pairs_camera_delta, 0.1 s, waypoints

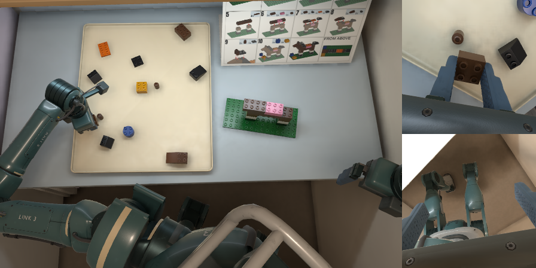R 319 110 646, 0 27 96, 89 43 -12, 110. L -322 -38 1016, 1 26 97, 39 89 -24, 31. Base. Camera 1028, 0 -27 -96

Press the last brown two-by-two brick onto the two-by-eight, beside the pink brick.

R: position x=+0 y=+0 z=+0 | L: position x=+110 y=-16 z=-41 rotation rx=+0.1 ry=+1.8 rz=+6.6 grip=-11 | base forward=+0 left=+0 turn_left=+0.1
